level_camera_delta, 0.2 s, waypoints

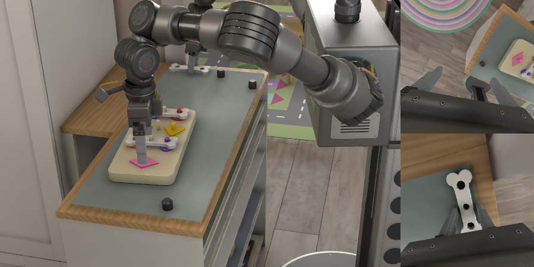R -65 1000 2172, -17 98 4, 27 0 96, 42. L -151 765 1266, 0 100 0, 2 0 100, 110. Base. Camera 1024, -2 51 86, 100 4 0

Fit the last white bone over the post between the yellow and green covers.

R500500499500500499480 L500500500 B500500500
